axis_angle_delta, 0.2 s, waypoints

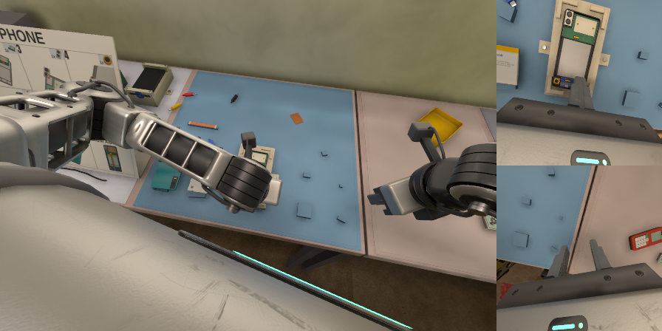R 360 -167 94, 30 5 -95, 62 -77 15, 40. L 298 90 31, 36 5 -93, 16 -99 1, 0. Base. Head 22 60. Camera 100 25 502, 46 19 -87, 38 -93 0

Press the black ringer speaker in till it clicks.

right position: 0.1 0.0 -0.1; rotation: -0.07 1.00 0.06 0.1
left position: -0.2 0.2 -2.0; rotation: 0.20 0.98 -0.06 0.8; gripper: 0.0
base: 0.0 0.0 0.0
head: -0.1 -0.1
